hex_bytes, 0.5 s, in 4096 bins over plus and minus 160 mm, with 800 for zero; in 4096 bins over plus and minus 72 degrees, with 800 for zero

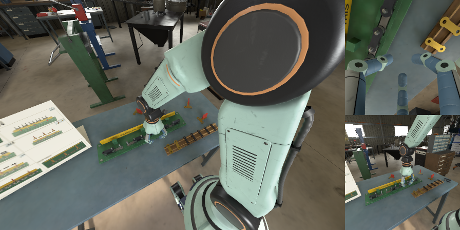R -92 550 286, -4 100 -4, 45 -2 -90, 38, tips 0 -27 147, 24 13 146, -23 14 146. Base. Head -28 52. Camera 643, 0 79 62, 100 0 0

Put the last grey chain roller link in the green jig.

800800800800800800BA48008008008008008008008008005597DA803800800
